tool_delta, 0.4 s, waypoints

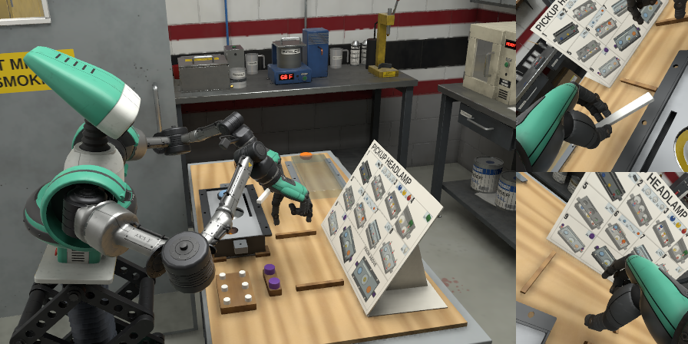R 70 638 1156, 1 100 1, 99 -1 11, 46, tips 15 5 125, 15 89 126, 6 44 75, -10 40 66, -21 39 60. L 15 653 1388, 9 100 -3, -93 10 36, 9, tips 15 -34 124, 24 -58 125, 6 -58 125, -10 -43 56, -22 -42 51. Base. Camera 773, -1 40 92, 100 3 0

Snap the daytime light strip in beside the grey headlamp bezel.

R500500500500500500501t500500500i500500500m500500500r500500500l500500499 L517533496499496465491t502483494i497509497m499508496r500500500l500500500 B500500500
